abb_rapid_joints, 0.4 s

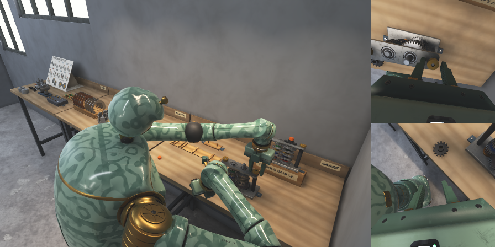R joints 78 33 -78 134 98 -86 -147, 331 2 956, 1 50 -86, 100 -1 1, 44. L joints 87 -6 -56 48 106 -134 -55, 595 -1 980, 0 0 -100, 50 -87 0, 38. Torso joints 295. Base. Camera 40 -594 1648, 32 81 -49, 93 -37 -2
T_ROB_R: MoveAbsJ [78.0,32.7,-77.6,133.6,98.0,-86.3,-146.6], vmax, fine, tool0;
T_ROB_R: g_MoveTo 43.5;
T_ROB_L: MoveAbsJ [86.7,-6.4,-56.2,47.7,105.9,-134.3,-54.8], vmax, fine, tool0;
T_ROB_L: g_MoveTo 38.3;
Set_torso [295.4];
Set_base [0.0,0.0,0.0];

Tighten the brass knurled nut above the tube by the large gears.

T_ROB_R: MoveAbsJ [77.9,32.7,-77.7,133.5,97.9,-86.3,-146.8], vmax, fine, tool0;
T_ROB_L: MoveAbsJ [89.3,-4.9,-63.5,47.6,110.4,-129.3,-4.3], vmax, fine, tool0;
Set_torso [296.2];
Set_base [0.0,0.1,0.0];
